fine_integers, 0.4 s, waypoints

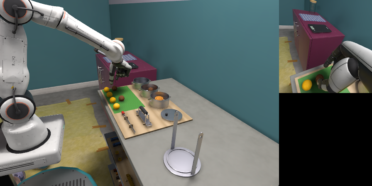R 505 322 90, -22 25 -94, 65 76 5, 26, tips 21 33 177, 21 99 179, 9 62 105, -14 57 94, -31 55 85. Base. Camera 348 -704 508, 27 85 -45, 95 -30 0
50546,32197,8969,-9776,-26629,-2366,2604,2085,3315,17658,2117,9925,17850,925,6173,10502,-1383,5670,9372,-3057,5532,8454,0,0,0

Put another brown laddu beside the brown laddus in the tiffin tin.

50299,32306,4287,-9507,-26527,-2241,2587,2096,3255,17659,2100,9863,17841,914,6148,10487,-1387,5681,9381,-3014,5570,8422,0,2,0
